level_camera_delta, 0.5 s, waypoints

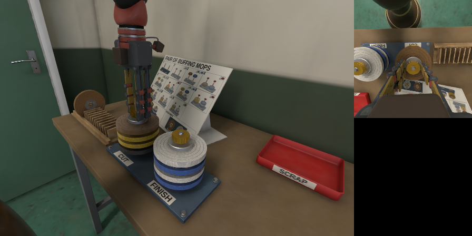R -107 189 436, 0 100 0, -74 0 67, 46. Base. Camera 344, 2 44 90, 100 -4 0

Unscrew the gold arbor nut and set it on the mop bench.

R500500501500538500501 B500500500
